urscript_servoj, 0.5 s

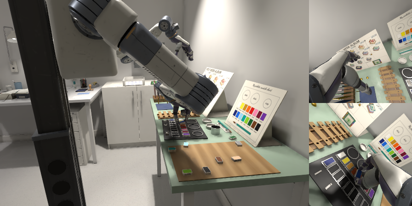R joints 48 13 -91 99 11 -85 88, 454 50 48, 0 0 -100, 100 3 0, 14, tips 15 27 124, 15 67 125, 7 45 63, -10 42 56, -22 42 51. L joints 57 49 -38 113 50 -94 42, 569 258 348, 0 0 -100, -100 0 0, 96, tips 15 12 123, 21 -106 124, 4 -106 125, -13 -107 122, -28 -104 102. Torso joints 780. Base. Camera 36 -726 398, 32 91 -28, 94 -34 -3
servoj([0.8378, 0.2347, -1.5811, 1.7260, 0.1932, -1.4772, 1.5395]) # right
rq_move(217) # right
set_thumb([0.015, 0.027, 0.124]) # right
set_index([0.015, 0.067, 0.125]) # right
set_middle([0.007, 0.045, 0.063]) # right
set_ring([-0.010, 0.042, 0.056]) # right
set_little([-0.022, 0.042, 0.051]) # right
servoj([0.9884, 0.8601, -0.6709, 1.9646, 0.8783, -1.6408, 0.7299]) # left
rq_move(0) # left
set_thumb([0.015, 0.012, 0.123]) # left
set_index([0.021, -0.106, 0.124]) # left
set_middle([0.004, -0.106, 0.125]) # left
set_ring([-0.013, -0.107, 0.122]) # left
set_little([-0.028, -0.104, 0.102]) # left
set_torso([0.780])
set_base([0.000, 0.000, 0.0000])

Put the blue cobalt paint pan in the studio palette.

servoj([0.7724, -0.0757, -1.5626, 1.4422, 0.1501, -1.7041, 1.7984]) # right
rq_move(255) # right
set_thumb([0.016, 0.034, 0.123]) # right
set_index([0.016, 0.059, 0.123]) # right
set_ring([-0.011, 0.042, 0.056]) # right
servoj([0.9912, 0.8576, -0.6715, 1.9640, 0.8782, -1.6432, 0.7306]) # left
set_base([0.000, 0.000, -0.0001])
